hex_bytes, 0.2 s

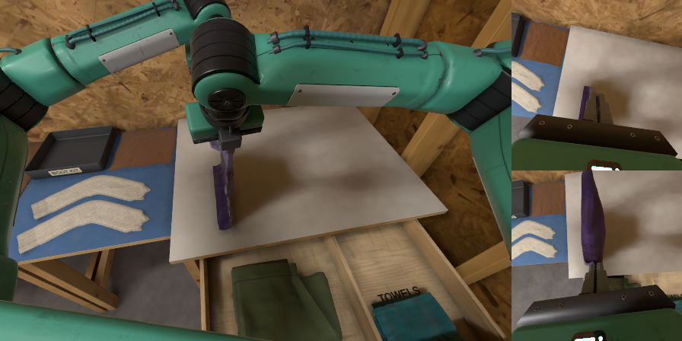R -59 293 343, -12 89 44, 96 -1 27, 3. L -105 293 579, -8 90 43, 98 0 19, 4. Base. Head 7 47. Camera 778, 0 74 68, 100 0 0

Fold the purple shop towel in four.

7978C98918087E5805F2C7A98C88A38067DC801FFF800800800800800
